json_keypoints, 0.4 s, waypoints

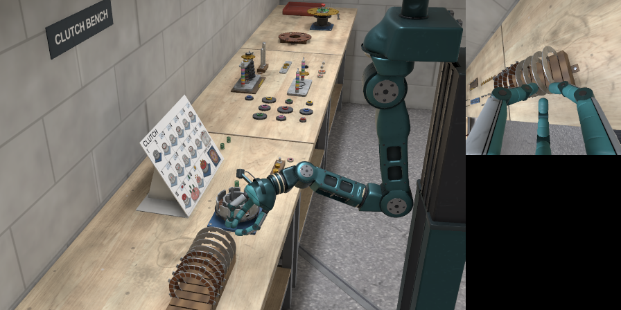R 456 97 995, 61 32 -72, -62 -38 -69, 23, tips 0 -19 152, 17 10 152, -17 10 152. Base. Camera 274 1362 1905, 13 -87 -47, -99 -13 -2
{"arm": {"points": [382.3, 58.4, 1081.4, 468.7, 105.3, 1009.4, 442.4, 89.1, 979.9], "thumb": [0.0, -19.3, 152.2], "index": [17.1, 9.9, 152.2], "middle": [-17.3, 10.0, 152.3]}, "base": [0.0, 0.0, 0.000]}

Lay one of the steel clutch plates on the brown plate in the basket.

{"arm": {"points": [407.0, 50.0, 1049.2, 492.8, 96.9, 976.5, 466.6, 81.1, 947.6], "index": [16.9, 9.6, 152.0], "middle": [-17.1, 9.7, 152.2]}}
